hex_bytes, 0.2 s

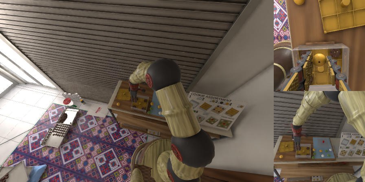R -28 828 475, 0 100 -1, 25 1 97, 32. Base. Camera 945, -1 83 56, 100 1 0

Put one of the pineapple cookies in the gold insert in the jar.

7E381781D800800800C5E800800800
